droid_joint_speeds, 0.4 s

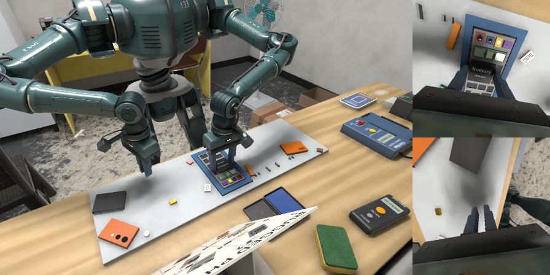R joints 73 55 -93 118 -106 80 -43, 377 -215 55, 0 0 -100, -95 -31 0, 14. L joints 78 13 -99 86 78 -77 74, 446 6 32, 1 0 -100, -1 -100 0, 57. Torso joints 404. Base. Camera 869 -296 533, -68 40 -61, 51 86 -1

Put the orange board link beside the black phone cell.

[0.00, 0.00, 0.00, 0.00, 0.00, 0.00, 0.00, 0.88, 0.08, 0.16, 0.06, -0.02, 0.10, -0.05, -0.51, 0.49, 0.000, 0.000, 0.000, 0.000]
